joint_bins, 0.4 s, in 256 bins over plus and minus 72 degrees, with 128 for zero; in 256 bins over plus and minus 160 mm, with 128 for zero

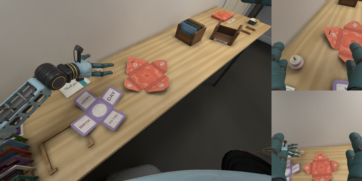R joints 6 54 61 138 -80 79 -76, 371 -317 466, 87 48 -13, 46 -88 -13, 112, tips 19 -66 131, 19 66 131, -19 66 131, -19 -66 131. L joints 40 41 -48 107 47 -41 102, 591 63 132, 66 -58 -47, -65 -76 2, 112, tips 19 66 131, 19 -66 131, -19 -66 131, -19 66 131. Torso joints 654. Base. Head -11 54. Camera 124 -15 544, 57 -12 -81, -20 -98 0

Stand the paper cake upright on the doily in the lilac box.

124 121 118 124 130 127 108 215 128 136 128 128 121 128 128 121 128 128 135 128 131 126 128 123 129 125 128 206 128 117 128 128 139 128 128 139 128 128 117 128 128 128 128 128 128 128
